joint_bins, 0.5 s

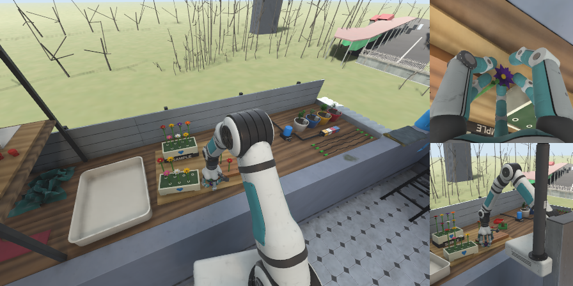R joints -11 40 105 0 35 -66, 571 98 62, 0 0 -100, 23 97 0, 35, tips 0 -25 146, 31 -10 146, 17 22 147, -14 19 145, -24 -8 146. Torso joints 831. Base. Camera 26 174 864, 73 -12 -67, -16 -99 0

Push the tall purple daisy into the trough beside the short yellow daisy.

128 128 128 128 128 128 54 128 128 128 128 128 128 127 128 127 128 128 128 128 128 128 128 128 128 128
